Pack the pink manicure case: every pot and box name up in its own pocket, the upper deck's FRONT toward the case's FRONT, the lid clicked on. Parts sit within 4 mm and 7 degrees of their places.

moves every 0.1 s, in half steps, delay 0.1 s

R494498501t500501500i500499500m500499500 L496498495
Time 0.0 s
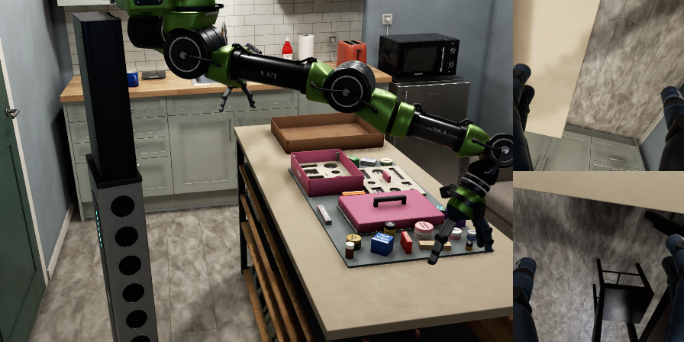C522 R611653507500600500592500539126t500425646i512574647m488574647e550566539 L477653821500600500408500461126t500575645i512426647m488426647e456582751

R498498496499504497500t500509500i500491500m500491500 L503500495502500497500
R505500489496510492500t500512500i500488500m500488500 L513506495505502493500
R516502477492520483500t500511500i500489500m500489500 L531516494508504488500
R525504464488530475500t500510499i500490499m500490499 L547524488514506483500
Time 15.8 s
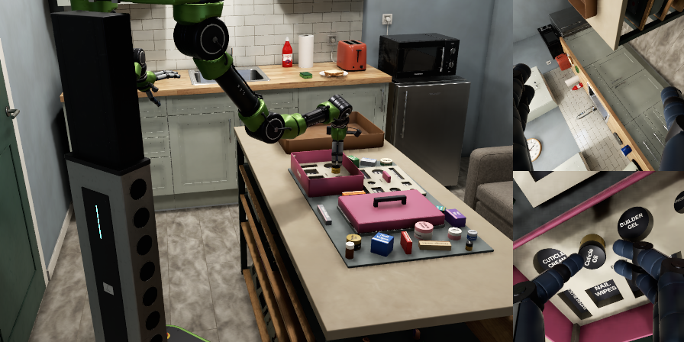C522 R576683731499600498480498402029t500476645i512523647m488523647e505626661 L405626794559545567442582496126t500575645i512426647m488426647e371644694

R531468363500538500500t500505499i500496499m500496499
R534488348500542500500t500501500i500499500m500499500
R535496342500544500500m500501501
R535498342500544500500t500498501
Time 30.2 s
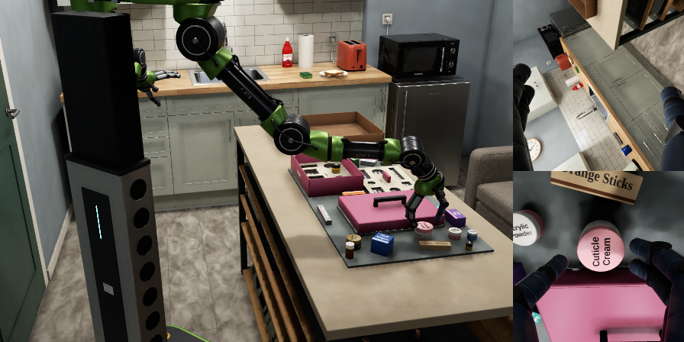C522 R626687611500600500403500477062t500460645i512539646m488539646e524619618 L405626794559545567442581496126t500575645i512426647m488426647e371644695

R496518499t500505500i500495500m500495500
Rt500505500i500495500m500495500
Rt500505500i500495500m500495500
Rt500505500i500495500m500495500
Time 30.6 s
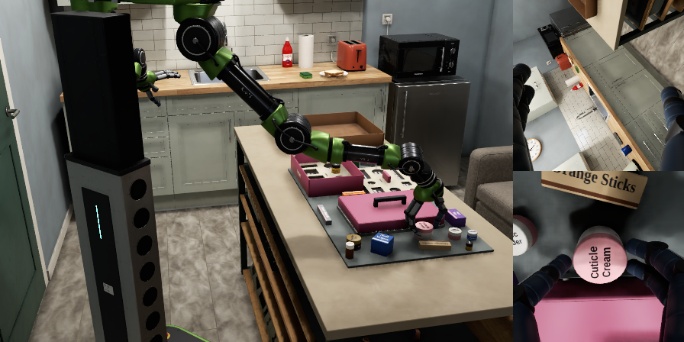C522 R626692611500600500402500478055t500463645i512535646m488535646e525618618 L405625794559545567442581496126t500575645i512426647m488426647e371644695

Rt500505500i500495500m500495500
Rt500501500i500495500m500500501
Rt500503500i500498500m500498500
Rt500507498i500497499m500495499
Rt500510498i500495499m500493498
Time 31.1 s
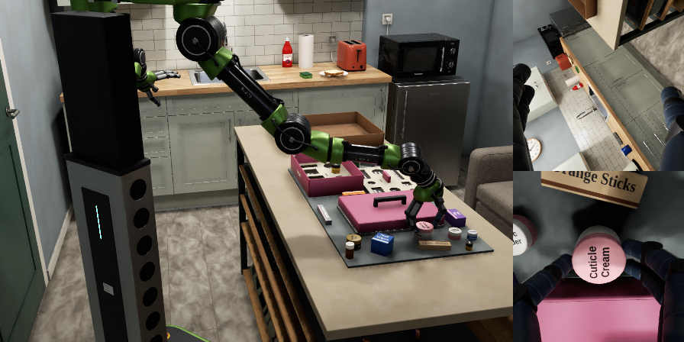C522 R626692611500600500403500478048t500467646i512531647m488532647e525618618 L405626794559545567442581496126t500575645i512426647m488426647e371644695

R498494499i500494499
R498480499i500493499m500492499
R497460501
R493430507500498500500
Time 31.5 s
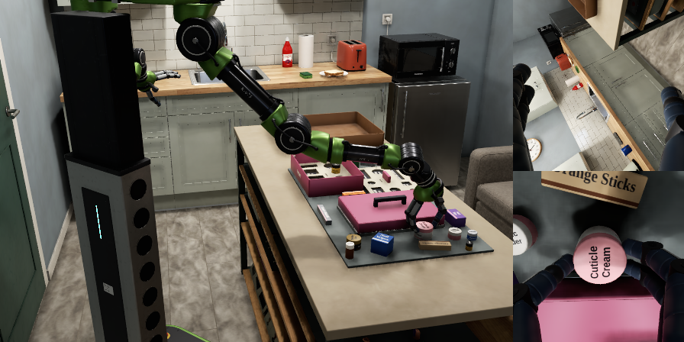C522 R626691611500600500403500478045t500469645i512531647m488531646e525618618 L405626794559545567442581496126t500575645i512426647m488426647e371644695

R488402521500496500500
R477392547500492500500
R466402578500486500500
R453430611500482500500
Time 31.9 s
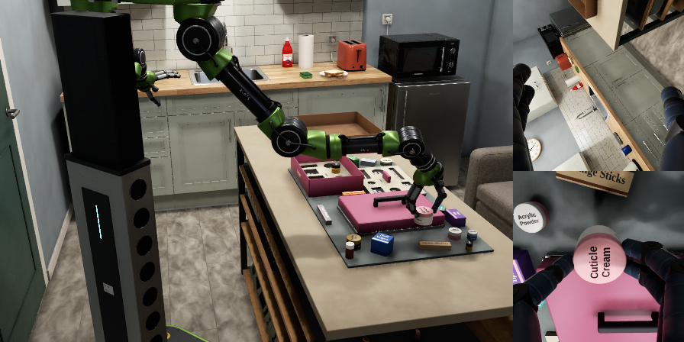C522 R625680613500600500403500476045t500469645i512531647m488531647e521621619 L405625794559545567442581496126t500575645i512426647m488426647e371644695

R447460631500478500500
R442484642500476500500
R439494645500474500500
R439496645502474501500
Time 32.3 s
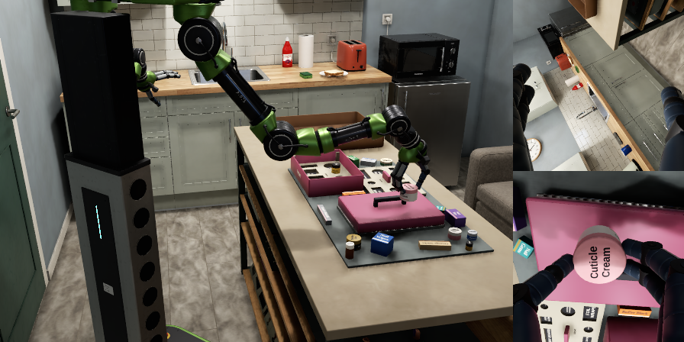C522 R617669635501600500407500464045t500469645i512531647m488531647e515627627 L405626794559545567442581496126t500575645i512426647m488426647e371644695

R439498645502476501500
R439498645502476501500
R439498645500476500500
R439498645500476500500
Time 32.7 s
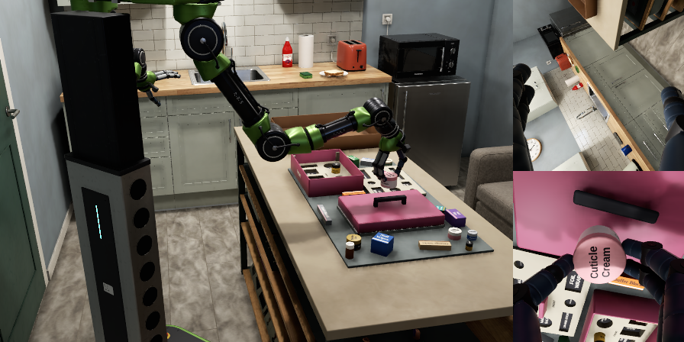C522 R607669660500600500413500451045t500469645i512531647m488531647e508631635 L405626794559545567442581496126t500575645i512426647m488426647e371644695

R441498646502476501500
R441496646502474501500
R441496646502474501500
R439496645500474500500
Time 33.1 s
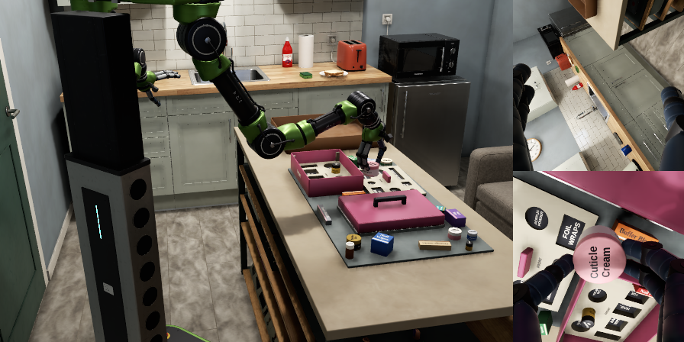C522 R597669686500600499421500438045t500469645i512531647m488531647e505631644 L405626794559545567442581496126t500575645i512426647m488426647e371644695

R439498645500476500500
R439498645502476501500
R439498645503476499500
R442500645503476499500
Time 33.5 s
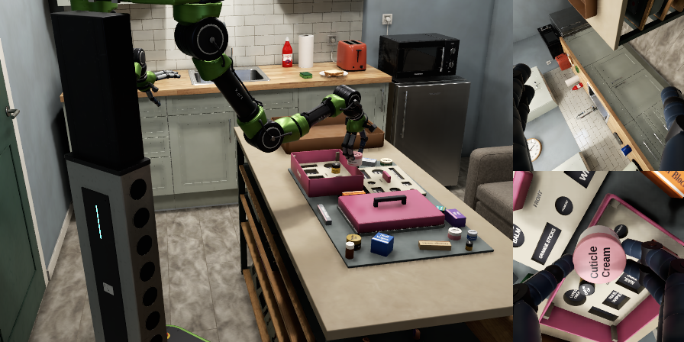C522 R589669708500600499430499428045t500469645i512531647m488531647e504629653 L405626794559545567442581496126t500575645i512426647m488426647e371644694

R442506642501476498500
R444522634500476500500
R449540620502478501500
R461562592502484501500
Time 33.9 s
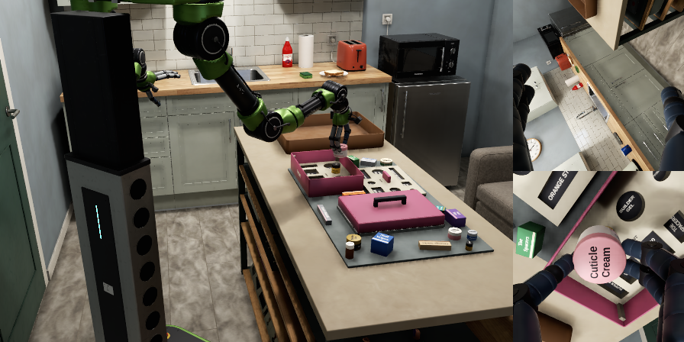C522 R578670736500600499443500418045t500469645i512531647m488531647e504624665 L405626794559545567442581496126t500575645i512426647m488426647e371644694

R474572560503490499500
R485564529
R494546508
R498524499
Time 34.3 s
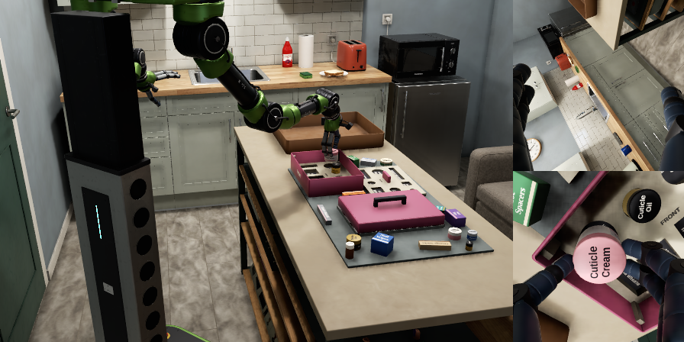C522 R572682750500600500449500414045t500469645i512531647m488531647e504620672 L405626794559545567442582496126t500575645i512426647m488426647e371644694

hold
R499500497500500500500
hold
hold
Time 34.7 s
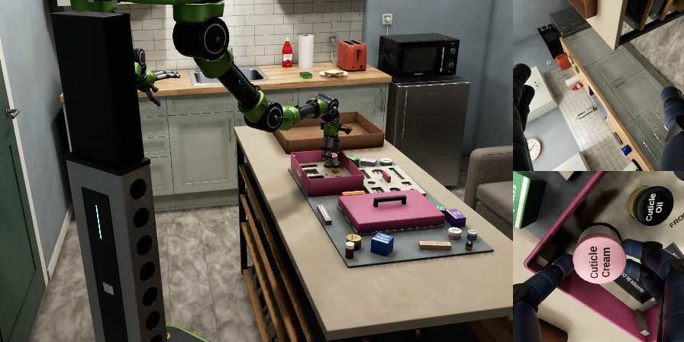C522 R572685750500600500449500414045t500469645i512531647m488531647e504620672 L405626794559545567442582496126t500575645i512426647m488426647e371644694

R498502499
R498508496499500502500
R498512496
R499514497
R498520499
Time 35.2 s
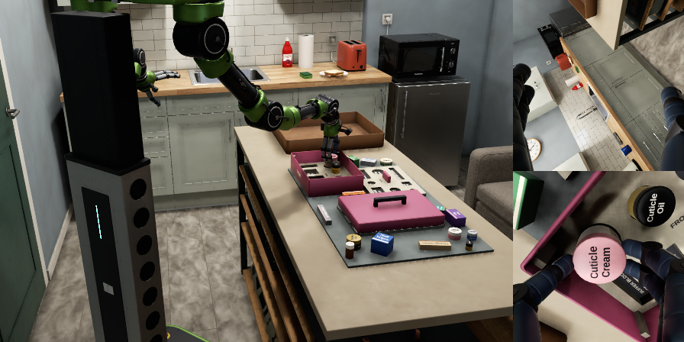C522 R572687750500600499449499414045t500469645i512531647m488531647e505619672 L405626794559545567442582496126t500575645i512426647m488426647e371644694

R498524499
R497518498
hold
hold
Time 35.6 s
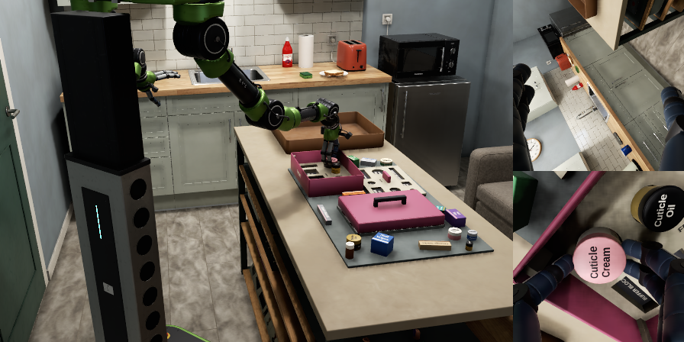C522 R572690750499600499449499414045t500469645i512531647m488531647e505618673 L405626794559545567442582496126t500575645i512426647m488426647e371644694

hold
R499498497
Rt500506499i500495499m500494499
Rt500502500i500498500m500498500
Rt500499500i500501500m500501500
Rt500498500i500502500m500502500
Rt500497500i500503500m500503500
Rt500496500i500504500m500504500
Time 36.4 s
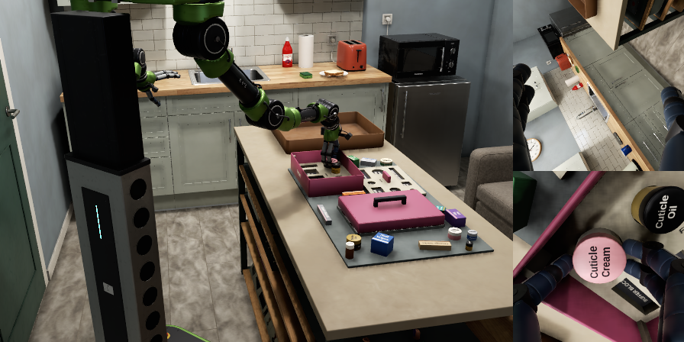C522 R572691750499600499449499414049t500467645i512533647m488533647e505618673 L405626794559545567442582496126t500575645i512426647m488426647e371644694

hold
Rt500496500
hold
hold
R498496499t500497500
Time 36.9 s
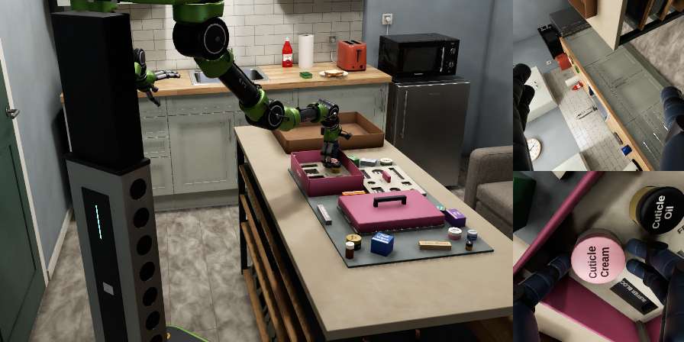C522 R572691750499600499449499414055t500464645i512536647m488536647e505619673 L405626794559545567442582496126t500575645i512426647m488426647e371644694

R498482499
R499462494500496500500t500503500i500496500m500495500
R499434477500486500500t500512500i500488500m500488500
R496418453500474500500i500488500m500487500
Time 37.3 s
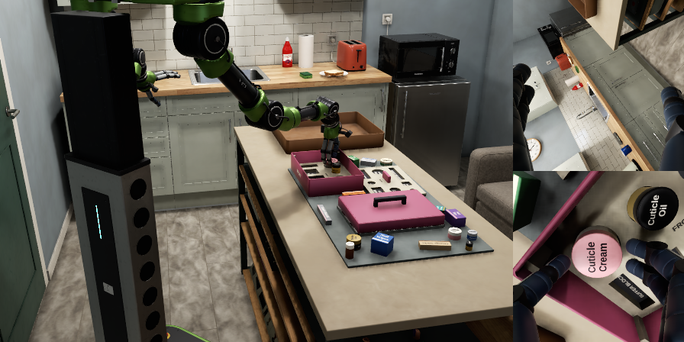C522 R572687749500600499450499413053t500464645i512534647m488534647e505619672 L405626794559545567442582496126t500575645i512426647m488426647e371644694

R494428416499454502500t500501500i500498500m500498500
R493450383499436502500t500505499i500496499m500495499
R494476360499420502500t500501500i500499500m500498500
R494490350502412501500t500506499i500495499m500494499
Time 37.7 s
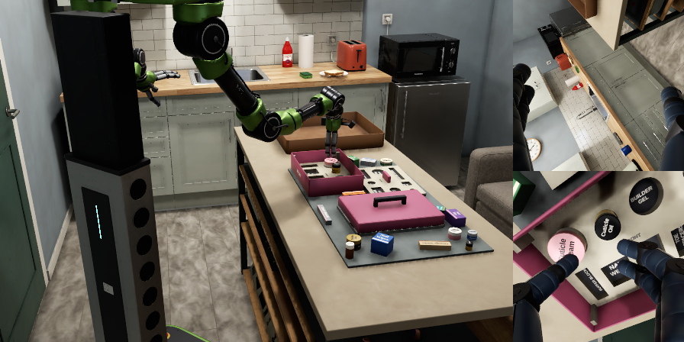C522 R572676735500600499476499403036t500472645i512526646m488526647e503625664 L405626794559545567442582496126t500575645i512426647m488426647e371644694

R491498346502410501500t500507499i500494499m500494499
R493500345499410502500t500501500i500499500m500499500
R493500345499410502500t500503500i500498500m500498500
R493500345499412497500t500498501i500501501m500502501
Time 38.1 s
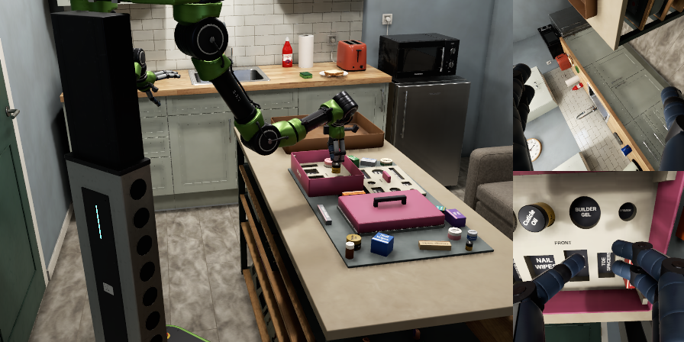C522 R570675709501600499529499404027t500477645i512522646m488521646e501631651 L405626794559545567442582496126t500575645i512426647m488426647e371644694

R489500342505426482500
R486500340512440462500m500502500
R483502341511450445500
R483502345502452433500
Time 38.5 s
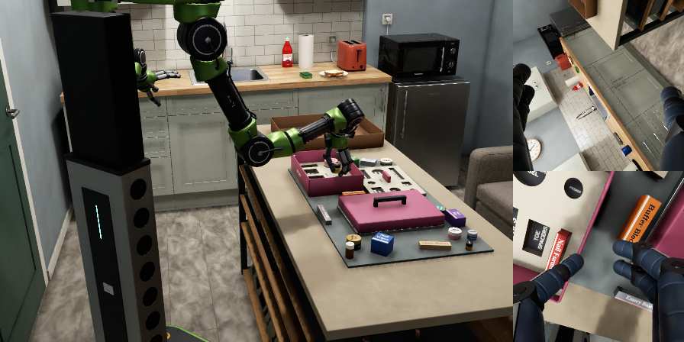C522 R569675682514599506566495425029t500476645i512523647m488522647e496636639 L405626794559545567442581496126t500575645i512426647m488426647e371644695

R482502357489446432500
R485502371475442434500
R489502386462436442500
R491502397452434450500
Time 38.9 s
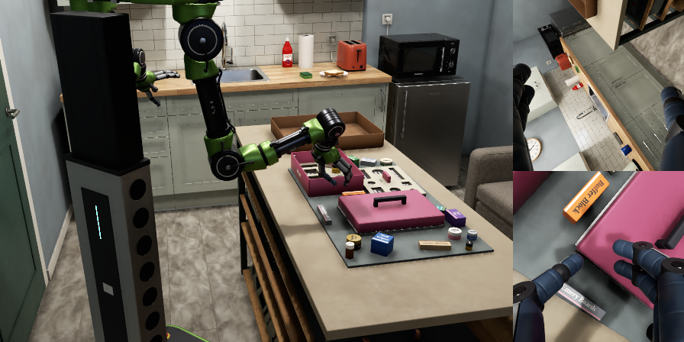C522 R568675661546588511577467446030t500476645i512523647m488523647e474643629 L405625794559545567442582496126t500575645i512426647m488426647e371644695

R492502405444430462500
R493502411439430473500
R494502413436430483500
R496500415434430494500
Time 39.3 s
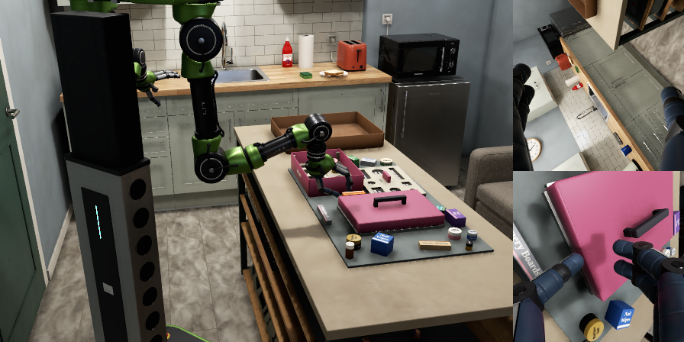C522 R567675642563577509577436500030t500476645i512523647m488523647e463644627 L405626794559545567442582496126t500575645i512426647m488426647e372644695

R497500413433430505500
R498500411434430515500
R500500405436432529500
R499498395440436539500
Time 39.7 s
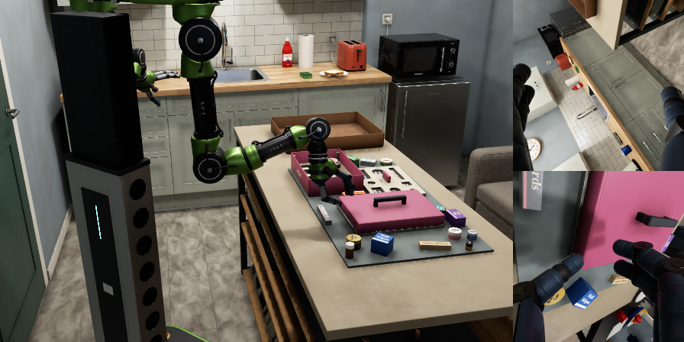C522 R566675628558581505567449553030t500476645i512523647m488523647e462644626 L405626794559545567442582496126t500575645i512426647m488426647e372644695

R500496379448440551500
R501498365460444562500
R501502353477452569500
R501508350494460569500
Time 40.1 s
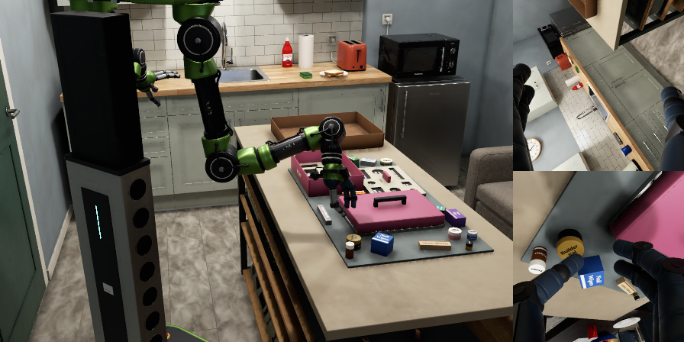C522 R565675607530595497551487585030t500476645i512523647m488523647e472643626 L405626794559545567442582496126t500575645i512426647m488426647e372644695

R500524366500464553500
R497540391502466533500
R495546429501474516500
R496538463499484504500
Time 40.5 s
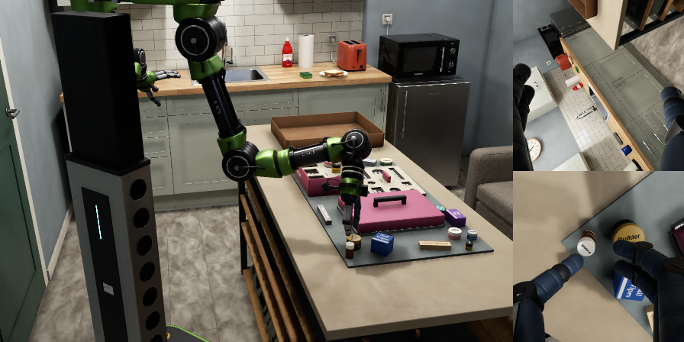C522 R564680586501600500534499594030t500476645i512523647m488523647e486640621 L405625794559545567442581496126t500575645i512426647m488426647e371644695

R497522486
R498510496
hold
hold
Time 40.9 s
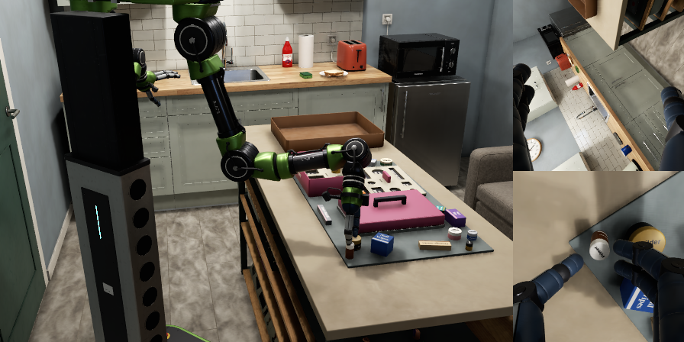C522 R564684583500600500529500596030t500476645i512523647m488523647e486640620 L405626794559545567442581496126t500575645i512426647m488426647e372644695

hold
hold
hold
R498512499
R498526499
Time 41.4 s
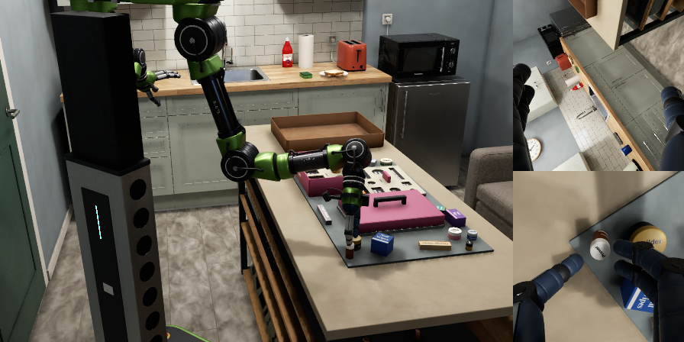C522 R564684582500600500529500596030t500476645i512523647m488523647e486640620 L405625794559545567442581496126t500575645i512426647m488426647e371644695

R496534499502500501500
R496530499t500504500i500495500m500496500
R497518498t500505500m500495500
R498508499t500505500i500495500m500495500
